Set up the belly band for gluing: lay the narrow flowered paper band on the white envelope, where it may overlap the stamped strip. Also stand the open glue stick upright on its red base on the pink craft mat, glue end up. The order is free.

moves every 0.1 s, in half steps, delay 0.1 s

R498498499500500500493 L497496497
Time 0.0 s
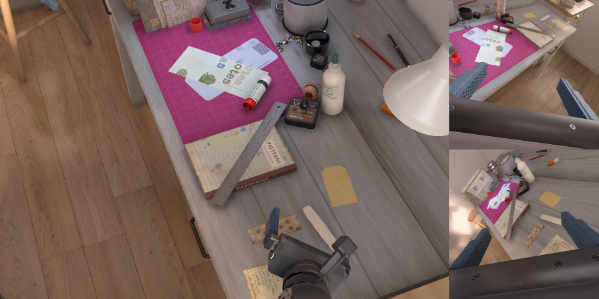C552 R524758407510540591587541473110e428814319 L409753565572546448444495417110e257784603

R496506505494498495500
R494518513484494487485
R491528521477492484500
R489532527472490480491
R487536528471488479500
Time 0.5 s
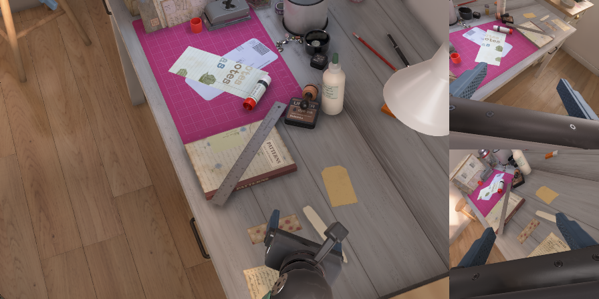C552 R523763412510552585592527473086e430811317 L409753565572546448444495417110e257785603

R487536528469488478492
R489536530469488478500e515484504
R490536528469488478491e517486508
R490536528469488478500
R490534528469490478492
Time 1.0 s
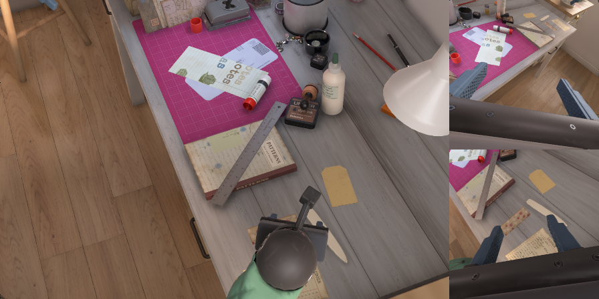C552 R520774420514571569598501480069e433806316 L409753565572546448444495417110e257785603

R489532527471490479500
R490534525471490479491
R491534527471488479500
R490534528469488478492
R491532527471490479500e515490520
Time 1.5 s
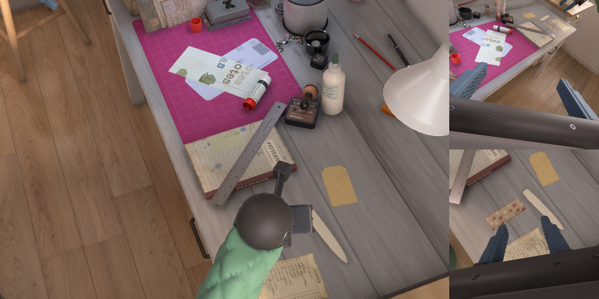C552 R518784428525585547597475494044e437802317 L409753565572546448444495417110e257785603

R490530528469488478491e515492523
R492532529469488478500
R491532527469488478492
R491530527471490479500
R491530527471490479493
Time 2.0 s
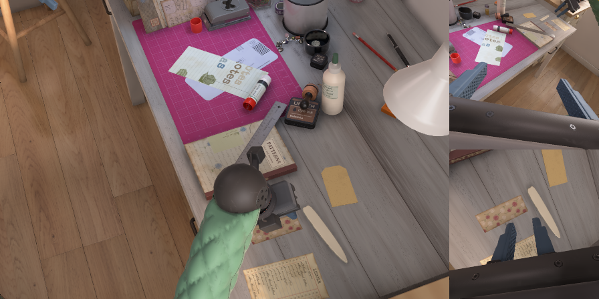C552 R516792435537589528590459511027e440799321 L409753565572546448444495418110e257784603

R493528525472490480500
R494524523475490480500
R495516516483492486500
R498504506492496494500
hold
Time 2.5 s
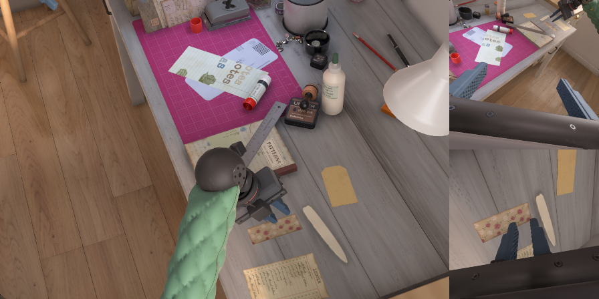C552 R515798441548587515583450526020e443796324 L409753565572546448444495418110e257784603

hold
L500498497
hold
hold
R497496497
L497496497
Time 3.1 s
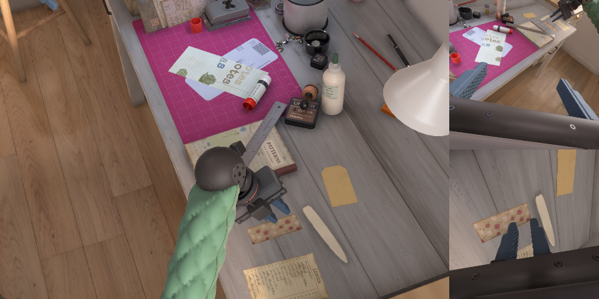C552 R515798441548587515583450526020e443796324 L409753565572546448444495417110e257784603

hold
hold
R500500497
R500514497
R498528496
R497532497500502500500e491520505
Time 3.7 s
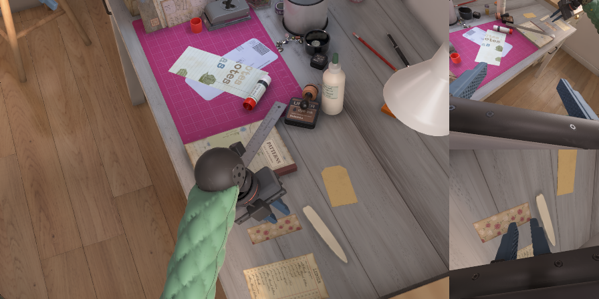C552 R515800441547587515583450526020e442798324 L409753565572546448444495418110e257784603

R498528499e492520507
R498524499e493516505
R495518496500498500500
R483508492500494500500
R468502489500488500500
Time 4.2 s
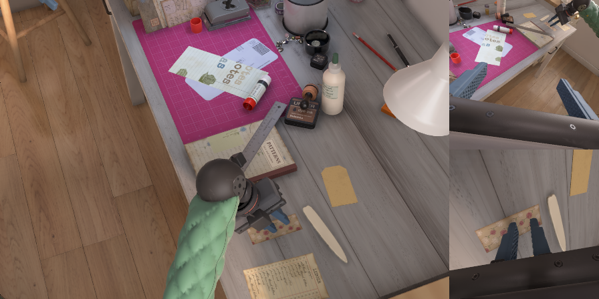C552 R514806440547587515583450526020e440800322 L409753566572546448444495418110e257784603

R456502485500484500500
R450502483500482500500
R447502483500480500500
R444502483500480500500
R444504483500480503500
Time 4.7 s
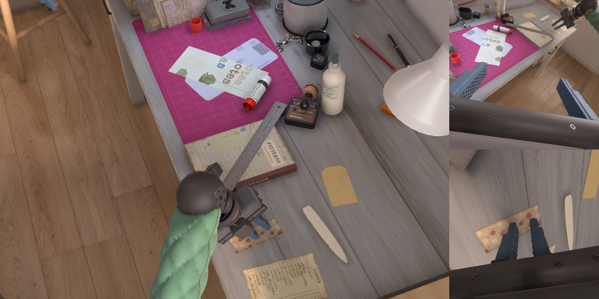C552 R501806436545586523577449539020e435800312 L409753565572546448444495417110e257784603

R445504482500480503500e477504468
R447502483499480502500
R447502483500482500500
R453502485502484501500
R459502487500486503500
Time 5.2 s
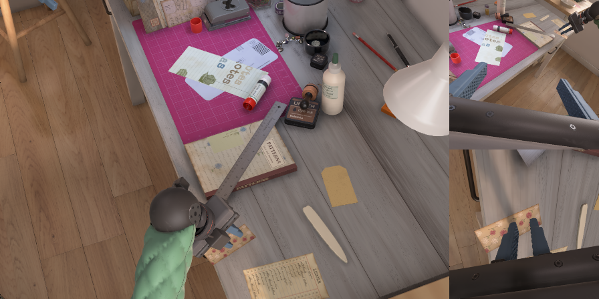C552 R489806433541586529570450551020e430798302 L409753565572546448444495418110e257784603

R475504493499490502500
hold
hold
hold
R495484493
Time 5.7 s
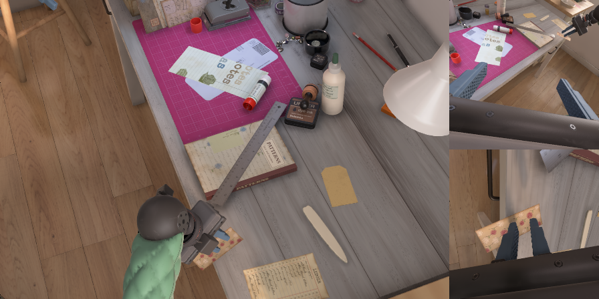C552 R485806432539587531567450555020e429798300 L409753566572546448444495418110e257784603

R492466491503500500517
R484458487508500491500
R475464483514500483539
R469474475519500477500
R469480472521500474531
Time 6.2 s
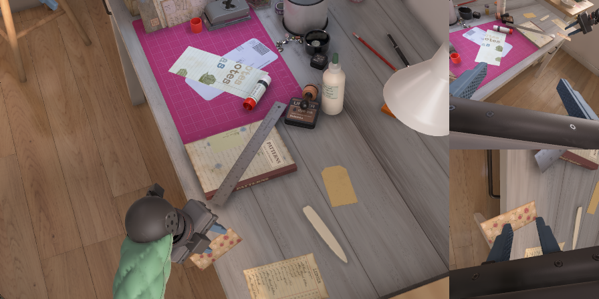C552 R481799429546581537563441551058e424795292 L409753565572546448444495418110e257785603

R470490473524500470500
R472498477524500470500
R478514482524500470500
R486526489524500470500
R497530497520500475500
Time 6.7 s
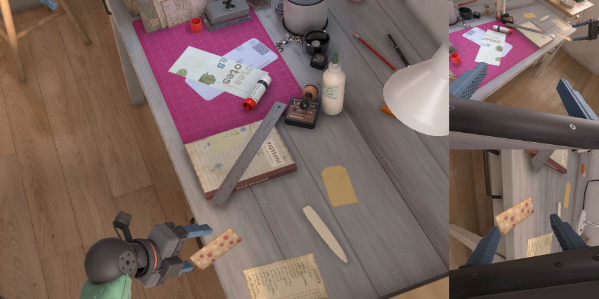C552 R474800423565554553542416534079e406798276 L409753565572546448444495418110e257784603

R509524508516500480500
R520514516
R525504517504500495500
R517496511 L498496499
hold
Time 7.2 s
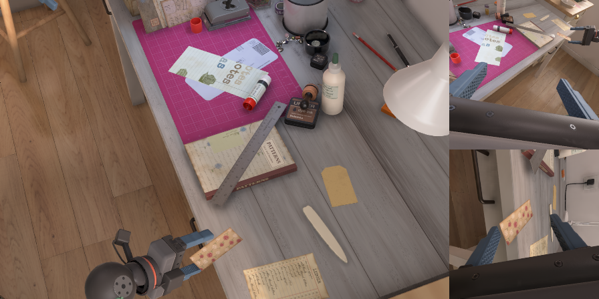C552 R479803427570544556534410528079e402804278 L409753565572546448444495418110e258784603

hold
L498496496
R500498497500500500460
R500498497500500500460
R500498497500500500460
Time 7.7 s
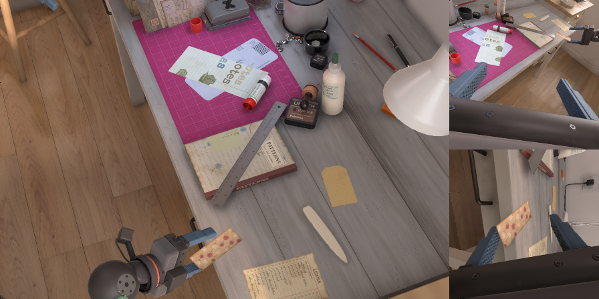C552 R479804427570544556534410528079e402804278 L409753565572546448444495417110e257784603

R498498499500500500460 L498496499
R498498499500500500460
R498498499500500500462
hold
hold
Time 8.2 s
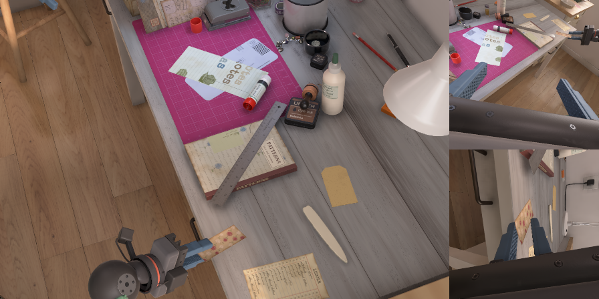C552 R479804427570544556534410528002e402804279 L409753566572546448444495418110e258784603

R500494497
R500482497
R500466500
R509452508
R519444515
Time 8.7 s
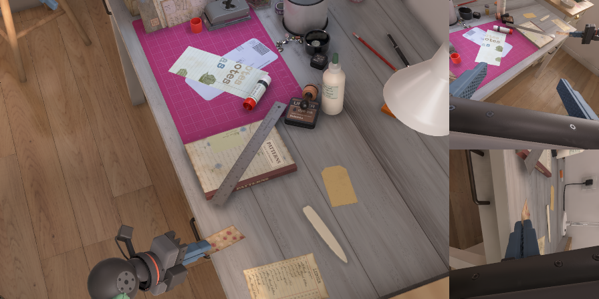C552 R479799427570544556534410528002e405803280 L409753565572546448444495417110e257784603

R525450517
R520466514
R511482506 L497496497
hold
hold
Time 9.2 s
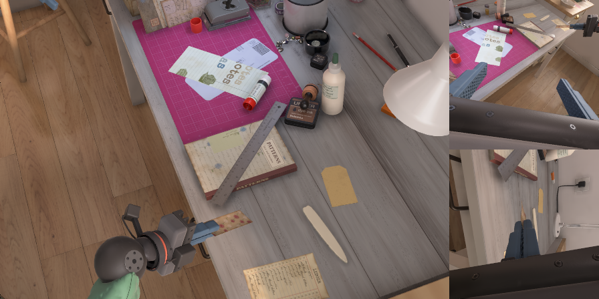C552 R484791431570544556535410528002e411802284 L409753566572546448444495418110e257784603

hold
R502494523
R504490549499500502500
R508486576497500503500
R511484594496502505500
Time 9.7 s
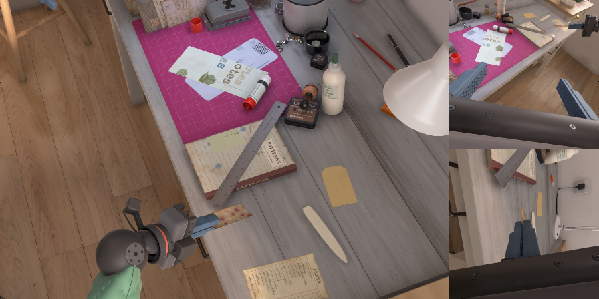C552 R484790438569545556535411529002e417807295 L409753566572546448444495417110e257784603

R512484603495502506500
R511482604496500505500 L497496497
R509480603496500505500
R509480603496500505500
R510480606496500505500 L498496496
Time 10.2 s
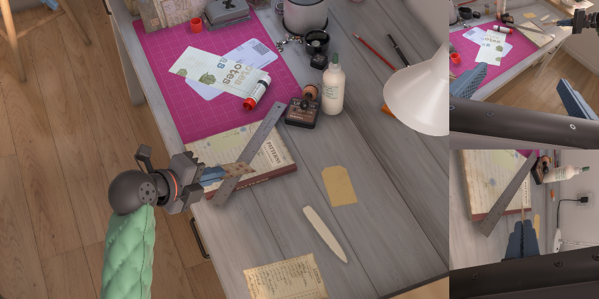C552 R488785468567551553540414532002e433813328 L409753566572546448444495417110e257784603

R511480604498500506500
R511480607497502507500 L498496496
R511480607495502506500
R510480606496500505500e529486624
R509480603496500505500e521484617
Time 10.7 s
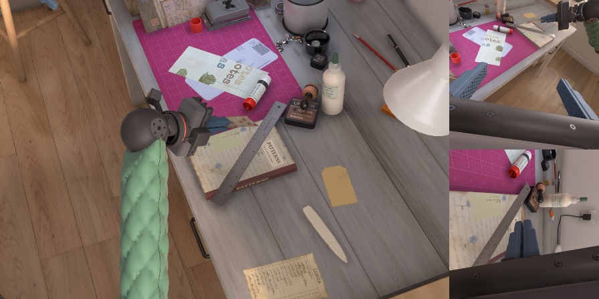C552 R491782494565556551544417535002e443810359 L409753566572546448444495418110e257784603

R510480606496500505500e520478619
R510478606496500505500e532450603
R509482607496500505500e550412584
R511482604496500505500e550402579
R514492601498500506500e537412581
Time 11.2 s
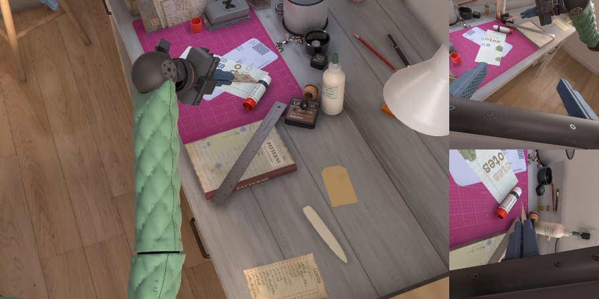C552 R494777525563561548548421538002e452794383 L409753565572546448444495417110e257784603

R512504600498500506500e522430584
R510516590498500506500e507450580
R507528583498500506500e503452572
R508542576498500506500e497466570
R508546563497500503500e488486565
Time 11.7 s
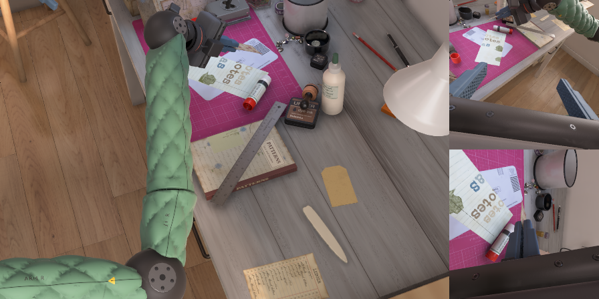C552 R497782548560565546552424540002e455779402 L409753565572546448444495418110e257784603

R504548549e490490551
R499540533e498480532
R493536512e499492514
R490534497500500503500
R490530490
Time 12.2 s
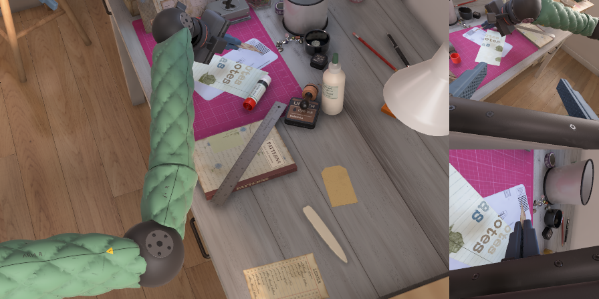C552 R497794558559566545553425541002e455778408 L409753565572546448444495418110e257784603

R490526490
R492516494
hold
hold
hold
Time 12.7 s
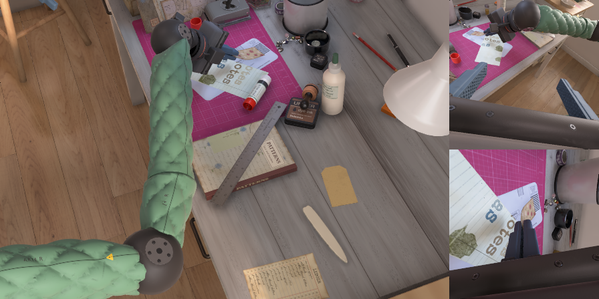C552 R495799556559567545553426541002e454780407 L409753565572546448444495417110e257784603

hold
hold
R498496496 L498496499
hold
hold
R500496497
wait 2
R495506496500500500511
R491516492500500500518
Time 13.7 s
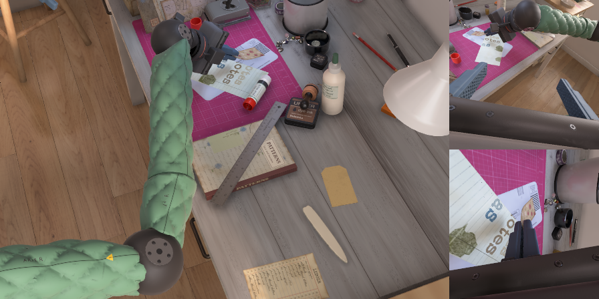C552 R495799556559567545553426541002e454780406 L409753566572546448444495418110e257784603

R484520487
R479514481
R473504476
R467494474
R463474473
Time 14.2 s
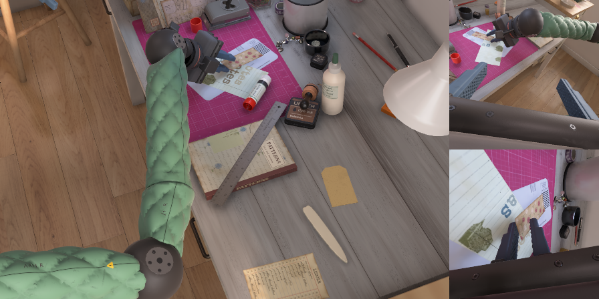C552 R490803552559567545553426541020e454783401 L409753566572546448444495418110e257784603

R461456471
R461436469
R460428467
R466434472
R475454480
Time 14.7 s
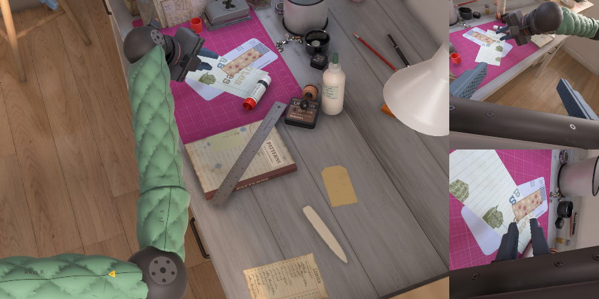C552 R480790545559567546553426540020e457779396 L409753566572546448444495418110e257784603

R488476490
hold
hold
hold
R508498493498510506503e494506521
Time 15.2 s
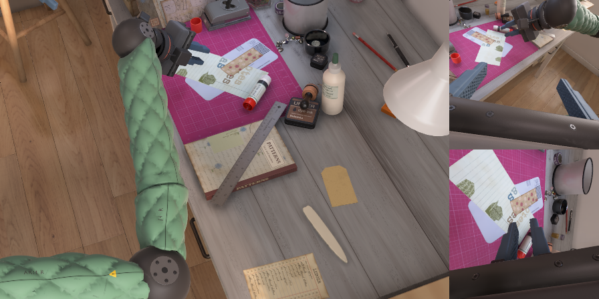C552 R478786543559567545554426541020e458778396 L409753566572546448444495418110e257784603

R518500491494520513507e491504534
R525502492492526517500
R528502491492528519503
R527504489491528521500e499474540
R528502487491530521504e504458539
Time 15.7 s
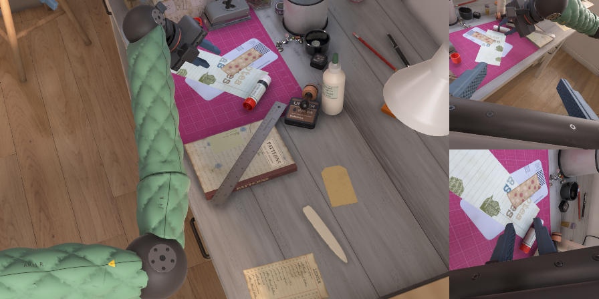C552 R485787541555579528572438532030e457776404 L409753566572546448444495418110e257784603

R527500489492530519500e503460538 L498496496
R526502490492530519503e499466540
R526502490491530521500e494472542
R526500490491530521503e495468545
R524500489491528521500e492474545
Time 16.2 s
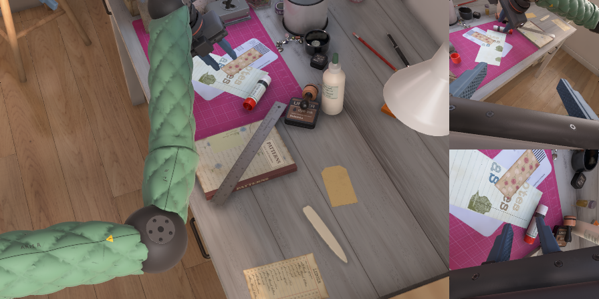C552 R492789539544589507588455514040e457766412 L409753566572546448444495417110e257784603

R526498490492530519504e488478547
R523502490494530521500e491470549
R525500492492530519503e492460545
R525498492491530521500e485468550
R523500490491528521504e482476555
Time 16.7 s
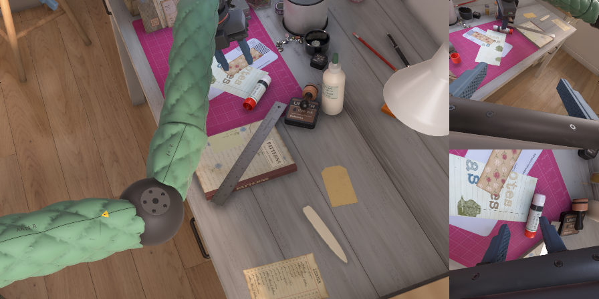C552 R499790537526596490596473491047e456758421 L409753565572546448444495417110e257784604

R523500490492528519500e482472555
R523500490492530519503e482462555
R522498492492528519500e479456560
R523498493492528519504e474452567
R523496493492530519500e466458578
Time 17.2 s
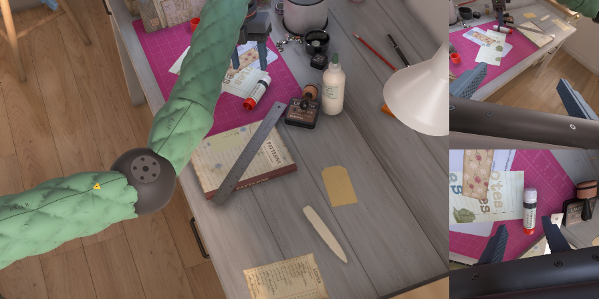C552 R505791536504598478594489468058e452748432 L409753565572546448444495417110e257784604

R522496492492530519500
R518498494493526518500
R513498493495522516500
R503498493497512510500
R498496493497504503503 L497496497
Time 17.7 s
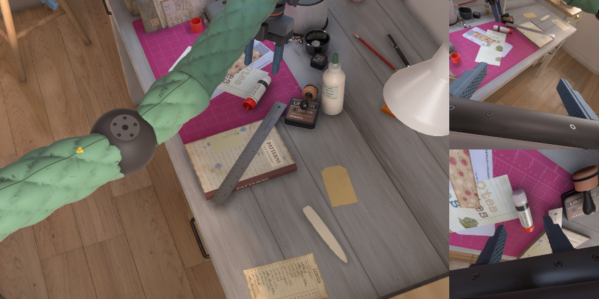C552 R511791535484595474586501449058e444741447 L409753566572546448444495418110e258784604

hold
R494496495501500498500
hold
hold
hold
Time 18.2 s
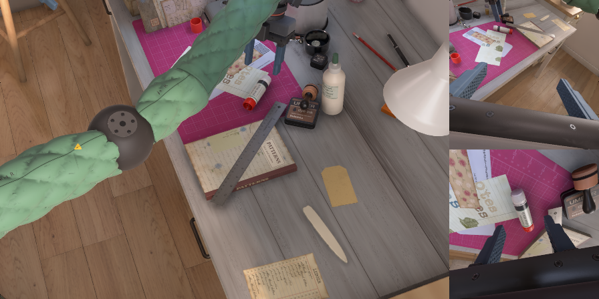C552 R511791535484595474586500448061e444741447 L409753566572546448444495417110e257784603

hold
R492514491500500500497
R489534486500498500494
R488552480
R488554480500498500495
R487550484500496500500
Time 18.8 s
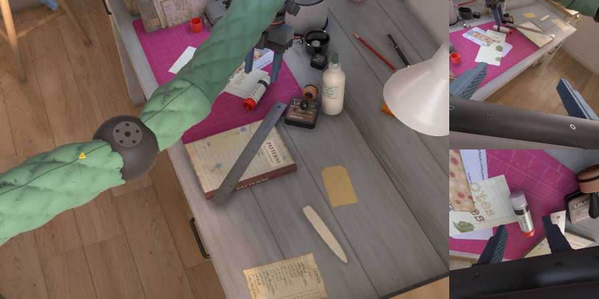C552 R509799533484595473586500449052e447749441 L409753565572546448444495418110e257784604

R489538488
R491520492
R495506493
hold
R498496496500500500460
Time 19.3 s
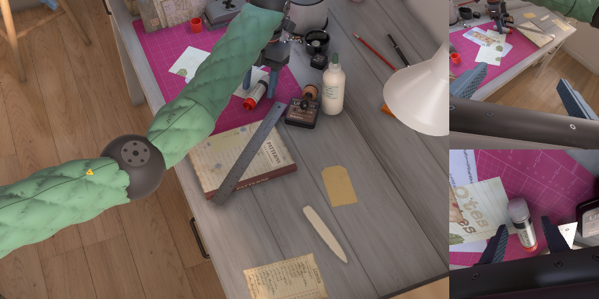C552 R508806531485595473587500451052e448753439 L409753566572546448444495418110e257784603

R498496496500500500460
R497496497500500500460
R495498496500500500467
R495496496
hold
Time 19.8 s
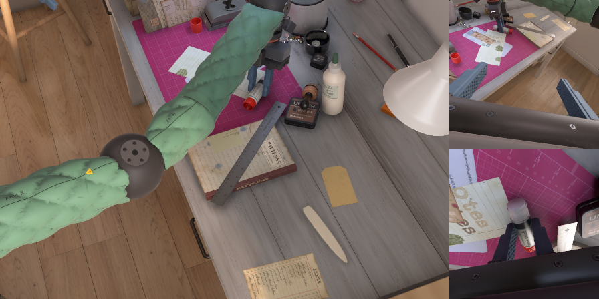C552 R508806531485595473587500451026e448753439 L409753566572546448444495418110e257784603

hold
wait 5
R495476496503500500500
R494456498503502497500
R490436497508506491500
R481436498512510482500e527480457
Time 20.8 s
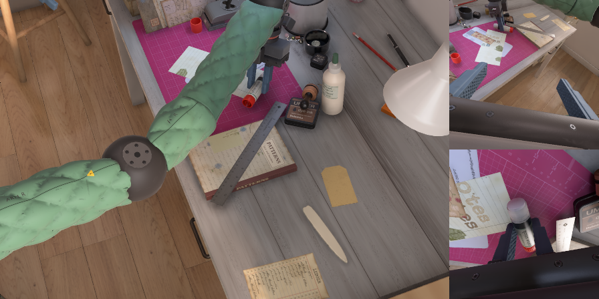C552 R507799532487596475586498449025e450751435 L409753566572546448444495418110e257784603

R475450496517514475500e535488438
R471472495519516474500e527506437
R470490496520516472500e520526447
R471494497518516471500
R471496497518516471500
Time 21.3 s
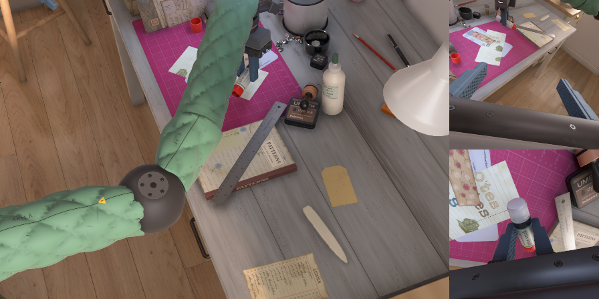C552 R500793531510599491577487437025e459752415 L409753566572546448444495417110e257784603

R471496495518518471500
R471496495520518469500
R473494496520516469500
R473494496518516471500
R471492495518516471500
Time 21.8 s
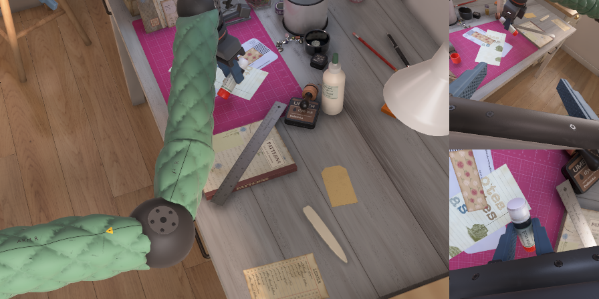C552 R494792530533594503563480425025e462757403 L409753565572546448444495418110e257784603

R471492495520516469500
R471492495520516469500
R471494495520516469500
R472492493518516471500
R471492492518518471500e503490500
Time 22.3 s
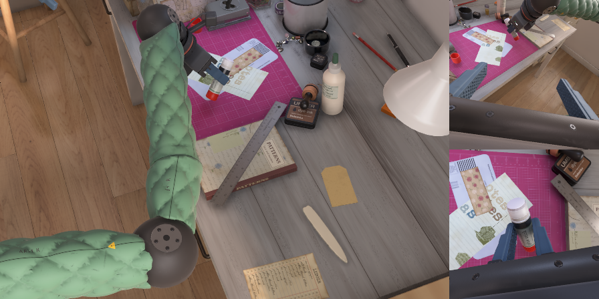C552 R487791529558580512545480413025e463760397 L409753566572546448444495418110e257784603

R472490493518518471500e508456506
R469488493520516469500e510434510
R469488493520516469500e507426516
R471490492518516471500e503426528
R471490492518516471500e498428537
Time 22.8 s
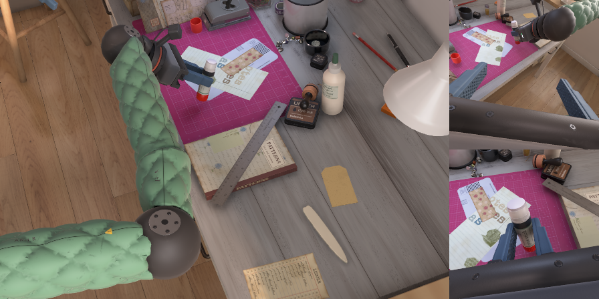C552 R479789528581557514525487404025e465743399 L409753566572546448444495418110e257784603

R469488490518516471500e492432548
R468490489518518471500e489434555
R469500490516516474500e484446561
R476514491513514477500e481468562
R485524493508508486500e484476549
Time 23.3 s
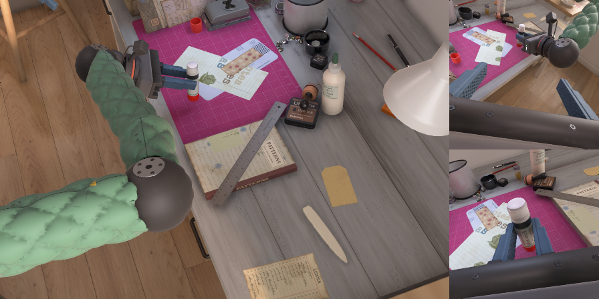C552 R472789526593535509511498401025e462727411 L409753566572546448444495418110e257783603

R494534495504504495500e486484540
R500524497e489484530
R498516499e490484525
R498508499
hold
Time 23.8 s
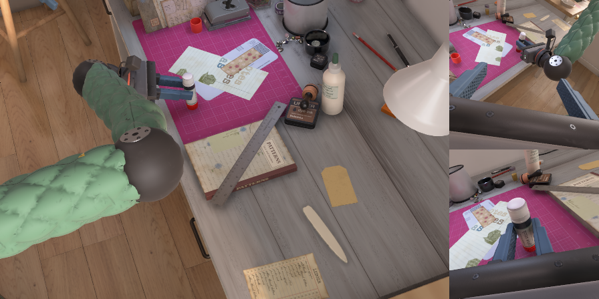C552 R471795526595530507508500400025e460721417 L409753566572546448444495417110e257784604

hold
hold
R498502499500500500535
hold
hold
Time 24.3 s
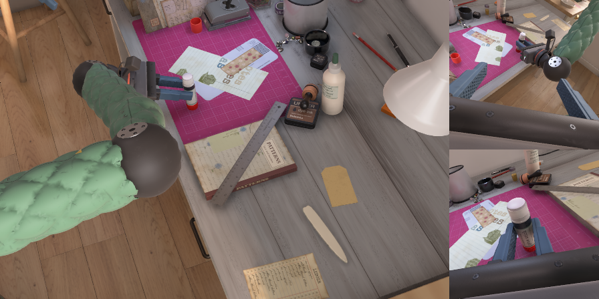C552 R471796526595530507507500400057e460722417 L409753566572546448444495417110e258784604

hold
hold
hold
R490494497e494490513
R473488496e488468524
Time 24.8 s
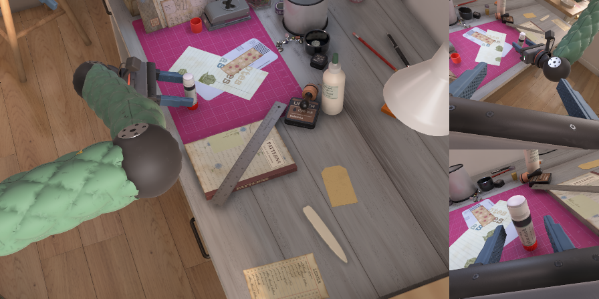C552 R470796526595530507507500400060e459721417 L409753566572546448444495417110e257784604

R455476495e479446539
R444470493e469426547
R435458494502500501512e456404557
R431446493e454402550
R429434492499500502524e466426529
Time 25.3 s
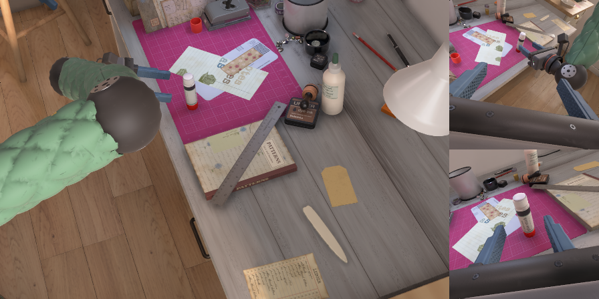C552 R456787525595530508508501400072e451698428 L409753566572546448444495418110e257784603

R431428493e464430525
R442434492500502500506e460430527
R455448495e468448523
R471468497
hold
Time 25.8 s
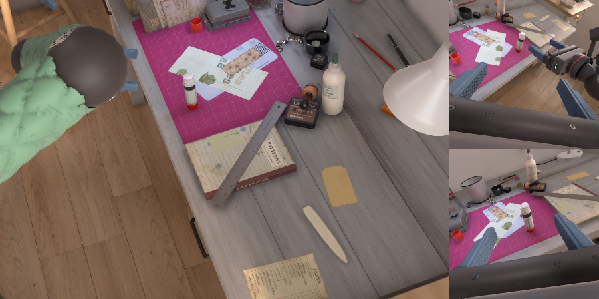C552 R442774524595530507508500400090e443683432 L409753566572546448444495418110e258784604

hold
R500498497500500500500 L500496497
hold
hold
hold
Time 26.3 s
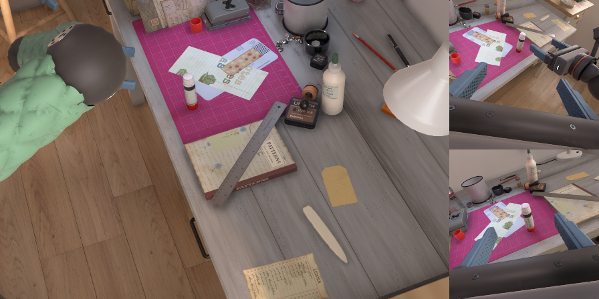C552 R442774524595531507508500400090e443683432 L409753566572546448444495417110e258784604

R500496497
hold
hold
hold
hold
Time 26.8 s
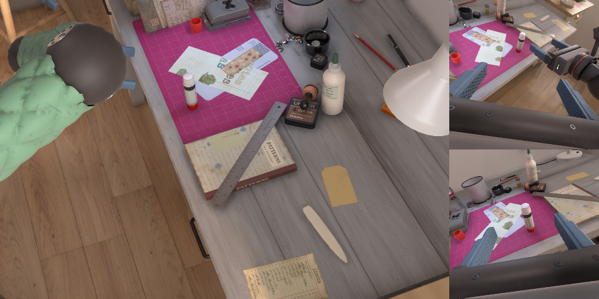C552 R442774524595531507508500400090e443683432 L409753566572546448444495418110e258784604

hold
hold
hold
hold
hold
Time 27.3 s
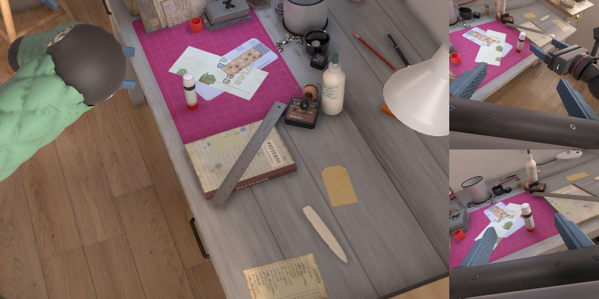C552 R442773524595531507508500400090e443683432 L409753566572546448444495418110e258784604

done
